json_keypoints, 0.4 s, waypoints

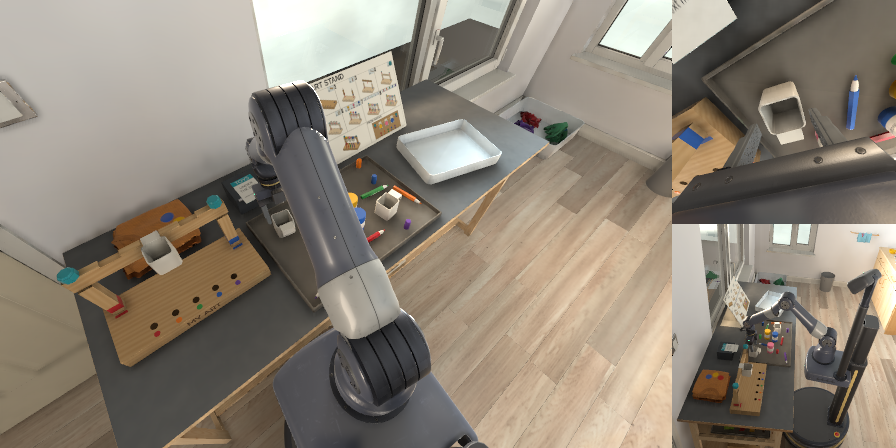R 568 -30 85, -18 1 -98, -5 -100 0, 71. Base. Camera 5 115 784, 51 -31 -80, -52 -86 0
{"arm": {"points": [589.3, -31.3, 202.9, 570.1, 15.5, 84.9, 565.7, -75.7, 84.8]}, "base": [0.0, 0.0, 0.000]}

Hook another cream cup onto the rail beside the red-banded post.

{"arm": {"points": [589.4, -31.5, 170.6, 570.3, 15.4, 52.6, 566.0, -75.9, 52.4]}, "base": [0.1, -0.2, 0.000]}
